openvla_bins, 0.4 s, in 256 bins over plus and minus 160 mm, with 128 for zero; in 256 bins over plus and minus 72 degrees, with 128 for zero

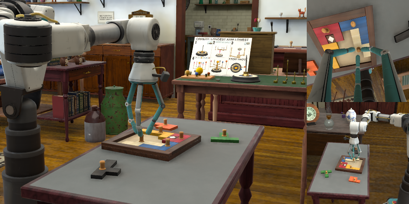R -33 86 1219, -3 98 17, -95 3 -32, 23, tips 0 -18 200, 15 9 199, -16 9 200. Base. Camera 1166, 0 -98 -19

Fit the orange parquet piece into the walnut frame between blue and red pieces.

145 109 181 129 140 129 35 128 127 128 128 128 128 128 128 128 128 128 128
